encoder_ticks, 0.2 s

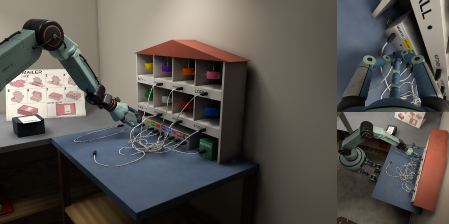R joints -23 41 90 70 -24 7, 670 207 55, 76 -5 -65, 27 -89 38, 8, tips 0 -3 141, 13 7 148, -8 17 146. Torso joints 208. Base. Camera -17 -975 454, 58 78 -24, 80 -59 1
1785,2514,3077,2846,1775,2122,8,0,-3,141,13,7,148,-8,17,146,208,0,0,2048

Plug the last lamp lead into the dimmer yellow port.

1799,2547,3024,2896,1788,2062,10,0,13,130,12,6,147,8,-9,132,208,0,0,2048
